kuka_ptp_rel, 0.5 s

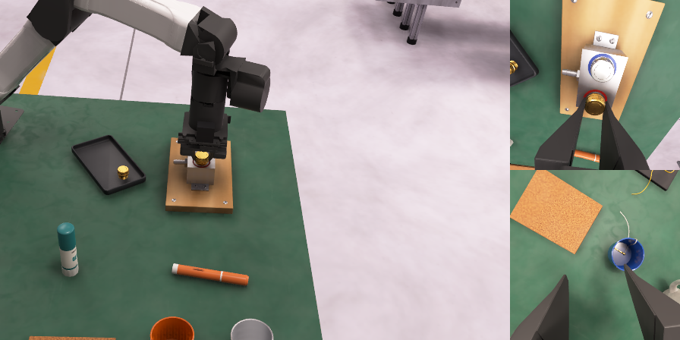R joints -22 -15 128 52 72 108, 347 -316 107, 34 19 -92, 77 -62 16, 75. L joints 9 40 60 79 85 -72, 489 259 73, -1 -8 -100, 99 14 -2, 25. Camera 613 -622 776, -2 77 -63, 99 12 11

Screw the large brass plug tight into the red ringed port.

L: PTP_REL {A1 -0.03, A2 -4.74, A3 7.68, A4 0.46, A5 0.69, A6 -43.68}
L: GRIP(40.1)
